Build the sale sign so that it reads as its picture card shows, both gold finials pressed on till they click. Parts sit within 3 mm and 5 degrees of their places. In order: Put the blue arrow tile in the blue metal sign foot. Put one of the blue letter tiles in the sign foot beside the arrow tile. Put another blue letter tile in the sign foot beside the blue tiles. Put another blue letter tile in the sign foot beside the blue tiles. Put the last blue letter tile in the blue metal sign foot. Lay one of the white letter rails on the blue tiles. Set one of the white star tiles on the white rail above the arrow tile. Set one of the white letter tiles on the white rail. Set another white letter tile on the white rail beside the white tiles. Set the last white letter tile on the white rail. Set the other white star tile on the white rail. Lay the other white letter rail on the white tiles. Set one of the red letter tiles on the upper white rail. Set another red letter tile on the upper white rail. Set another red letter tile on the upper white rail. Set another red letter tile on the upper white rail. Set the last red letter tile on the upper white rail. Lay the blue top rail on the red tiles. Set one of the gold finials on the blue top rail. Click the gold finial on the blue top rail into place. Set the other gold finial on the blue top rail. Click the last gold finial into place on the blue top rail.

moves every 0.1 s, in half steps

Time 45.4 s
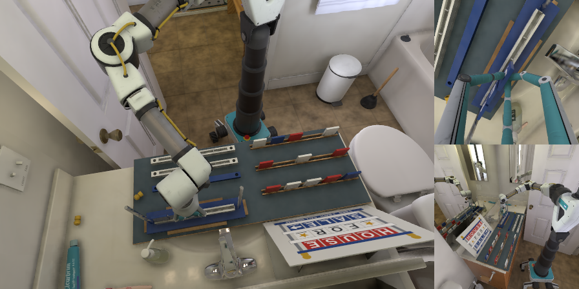C562 R471707295499600504515504401003t500490699i505506697m495506697e437596370

Rt500515495i488490494m511490494
R502504504m512490494
R500508506
R500514503m511491495
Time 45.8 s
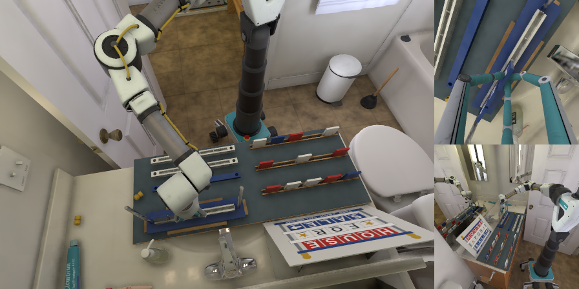C562 R471709295499600506515506401003t500490699i504506697m496506697e439596369

R500518503i489491494m510491495
R500516503
R502510504t500514495i490491495m509492495
hold
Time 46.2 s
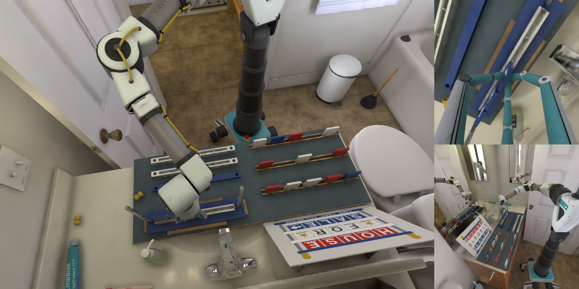C562 R471711295499600506515506401003t500490699i504506697m496506697e440598369

hold
Rt500515495i489490494m511491495
Rt500516494i487490493m512490494
Rt500508497i493495497m506495497
Rt500499500i500500501m500500501
Ri501500500m499500500
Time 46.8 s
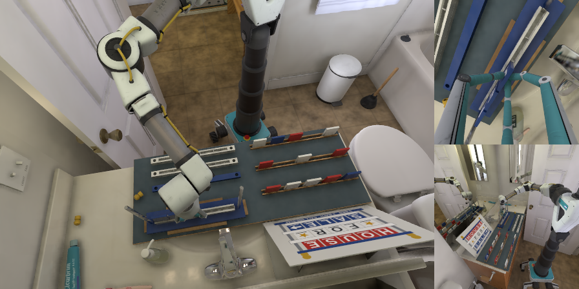C562 R471711295499600506515506401006t500488699i505506698m495506697e440598369

Rt500499500i502501500m499501500
Rt500499500m498501500
Rt500498500i502501500m497501500
Rt500493500i508503501m492503501
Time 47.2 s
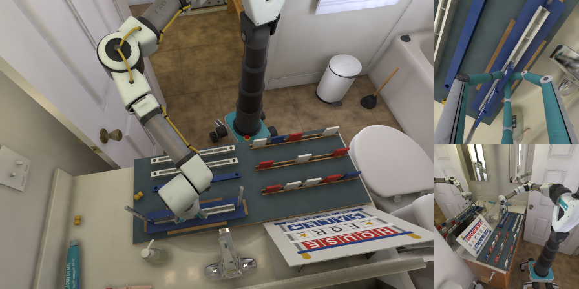C562 R471712295499600506515506401011t500486699i507507698m492508697e440598369

Ri509503501m492503501
Ri508502502m493502502
Ri504501501
R502484501m497500501
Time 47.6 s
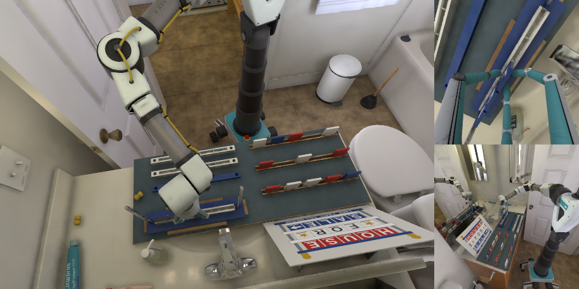C562 R471712295499600506515506401026t500480699i517510699m484510699e440598369

R501464498i501500500
R509444505
R523428519e480470514
R543434545e473470519
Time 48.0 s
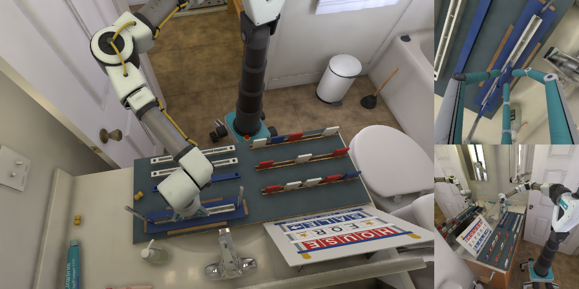C562 R473702296499600505515505401027t500480699i517510699m483510699e437595370

R569456570e475478520
R587480590500500500500e479492516
R597492596e487498510
R601498591498500499500
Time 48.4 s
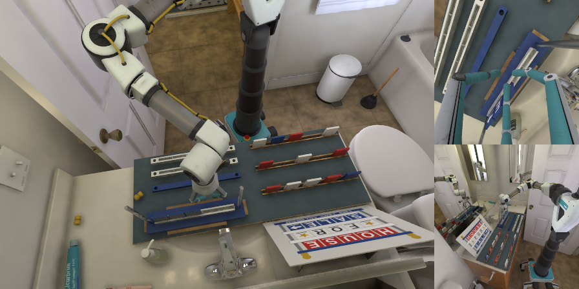C562 R488699311499600505515505401027t500480699i517510699m483510699e433592373

R609502582
R616506567
R625512551
R630514535498500499500
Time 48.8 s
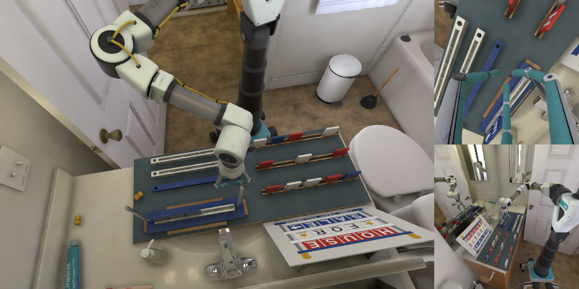C562 R508700322499600504515504401027t500480699i517510699m483510699e437594370

R633514526e574520453
R634512522e583518452
R633510516e594520451
R635510515e599524455
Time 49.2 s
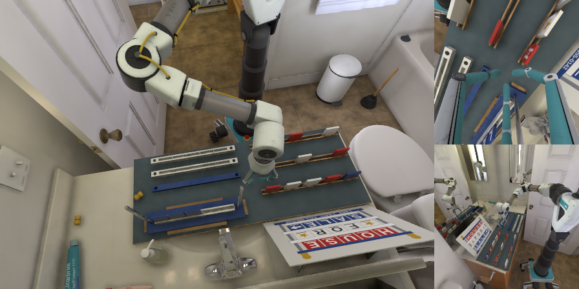C562 R532703325499600504515504401027t500480699i517510699m483510699e452598361

R634508512498500499500e599524461
R634506512e602522466
R634506512e606522472
R634506512497500500500e612522477
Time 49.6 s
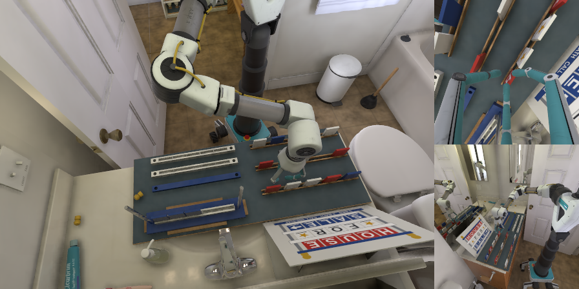C562 R556705326500600503515503401027t500480699i517510699m483510699e472602354

R634508512e614524484
R634508512496500499500e617520489
R634506512e620516495
R636506511
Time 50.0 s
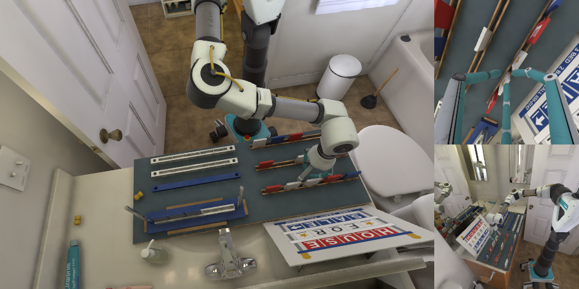C562 R580707328500600502515502401027t500480699i517510699m483510699e493605352

R636506511
R634506512
R634506512
R633506511496500499500e634512538
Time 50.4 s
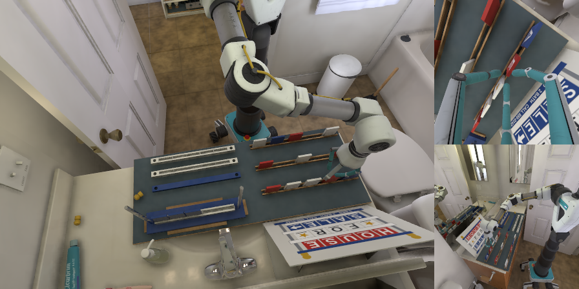C562 R604708329500600502515502401027t500480699i517510699m483510699e517609355

R631506512e637512549
R619504512e629508555
R596504511
R566502506
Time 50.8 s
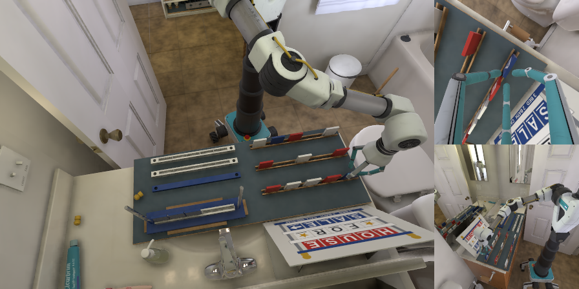C562 R623710331500600501515501401027t500480699i517510699m483510699e540610364

hold
R512498502
hold
hold
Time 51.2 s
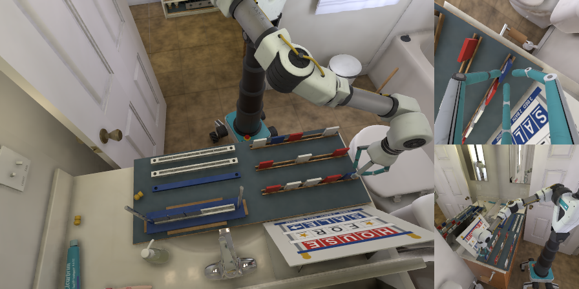C562 R626710331500600500515500401027t500480699i517510699m483510699e545611367

hold
hold
R499514504
R499532504
R500544506
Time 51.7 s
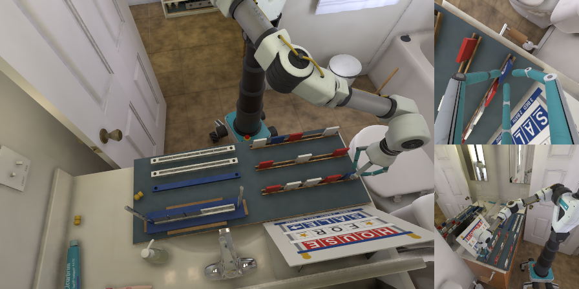C562 R626711331500600500515500401027t500480699i517510699m483510699e545612368

R500542506
R499528504497500500500
hold
hold
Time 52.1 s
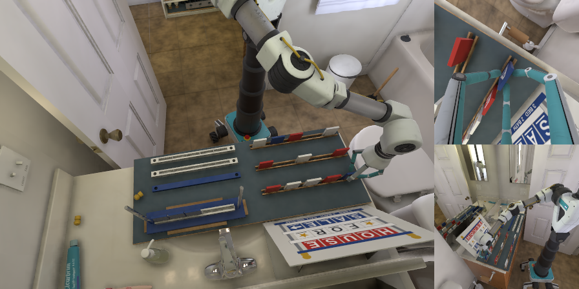C562 R626718331500600500515500401027t500480699i517510699m483510699e547616370

Rt500501500i498499500m502499500
R500498503t500504500i496498500m504498500
hold
Rt500504500i496498500m504498500
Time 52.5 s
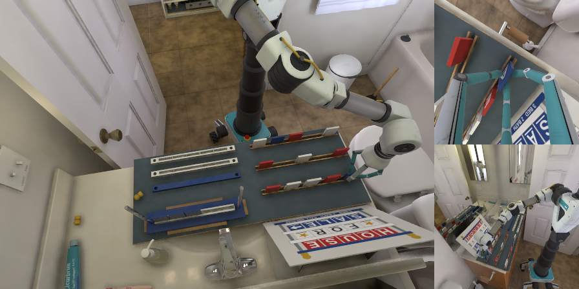C562 R626718331500600499515499401020t500484699i514508699m486508699e547616370

Rt500504500i496497500m504498500
Rm504498500
Rt500503499i495497498m504497498
Rt500518493i477486489m523486489
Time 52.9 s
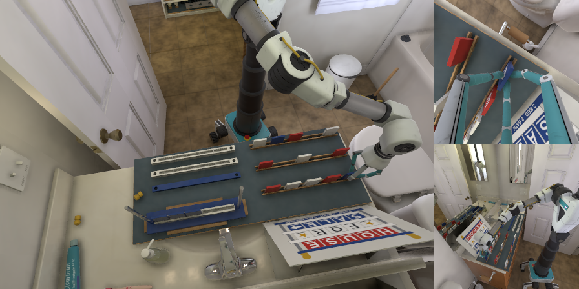C562 R626718331500600499515499401011t500487699i510506699m490506699e547616370

R500494503t500532485i461477477m539477477
R500472503t500535483i463476477m537477477
R499444504i465478478m535478478
R492410503t500530487i467478479m533479480e464448459
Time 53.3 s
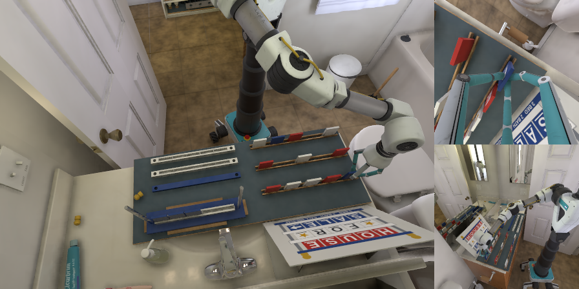C562 R626715331500600499515499401001t500490697i504505697m496505696e545614368

R477392502t500529488i468479480m532479481
R440406499t500528488
R405438498i469479481m531479481
R376472494t500527488i469480481m530480482
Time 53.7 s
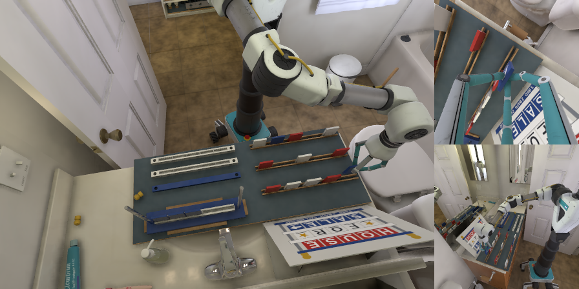C562 R620700331500600499515499401002t500490697i504505697m496505696e531605358

R366490494e368488458
R364500497i470480482e368490469
R365504495e371490479
R365504495504500501500t500528488i469480481e373494489
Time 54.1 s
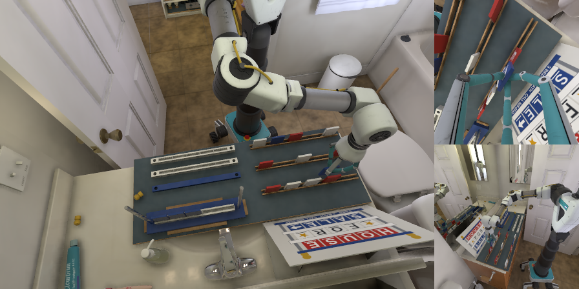C562 R593698329501600499515499401002t500490697i504505697m496505696e506603351

R365504495e375494496
R365504495e373492504
R364504497e377494511
R364504497t500527488i470480482e379490518
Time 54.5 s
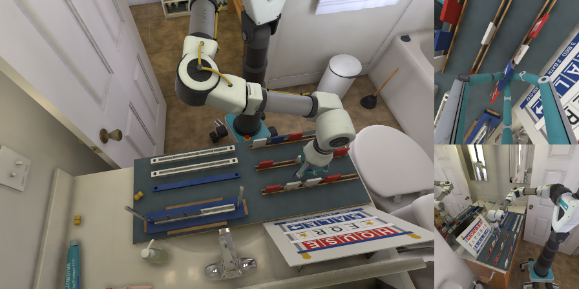C562 R569699327501600500515500401002t500490697i504505697m496505696e483602352

R365504495e383488523
R365504495e386484529
R366502494
R365502495i469480481
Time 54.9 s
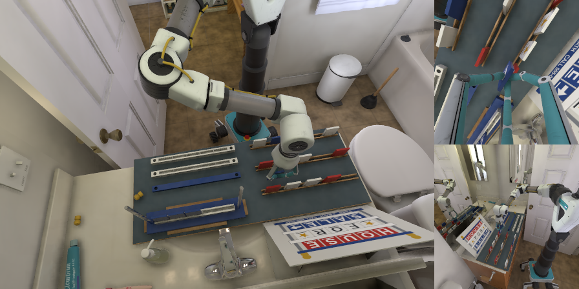C562 R545701326501600500515500401002t500490697i504505697m496505696e462599356

R366504494
R366504491t500528488
R366504488
R367504484e422480549
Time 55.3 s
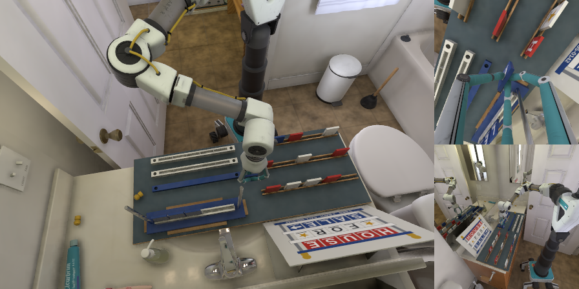C562 R520702324501600500515500401002t500490697i504505697m496505696e445597365

R369504478502500501500
R377506456t500527488
R389510436i470480482
R409512412
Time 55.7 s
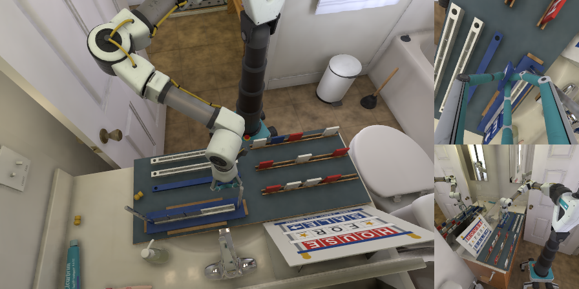C562 R498703317500600501515501401002t500490697i504505697m496505696e435594372

R427512401
R447510408i469480481
R462508428
R480502459e523502483
